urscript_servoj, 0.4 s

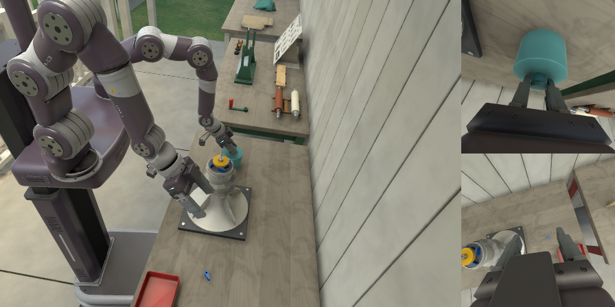R joints 13 0 30 133 0 -21 1, 408 -269 363, 59 -14 -79, -23 -97 -1, 73. L joints 8 64 23 94 0 -37 0, 521 250 99, 58 8 -81, -13 99 0, 33. Torso joints 827. Base. Camera 424 -764 988, 6 74 -67, 100 -1 8
servoj([0.2293, -0.0081, 0.5276, 2.3274, -0.0075, -0.3619, 0.0157]) # right
rq_move(57) # right
servoj([0.1334, 1.1188, 0.4075, 1.6373, -0.0039, -0.6536, -0.0044]) # left
rq_move(167) # left
set_torso([0.827])
set_base([0.000, 0.000, 0.0000])

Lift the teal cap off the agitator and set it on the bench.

servoj([0.2290, -0.0071, 0.5278, 2.3265, -0.0060, -0.3619, 0.0146]) # right
servoj([0.1324, 1.1448, 0.4097, 1.6163, -0.0039, -0.6594, -0.0039]) # left
rq_move(200) # left
set_base([0.000, 0.000, -0.0001])
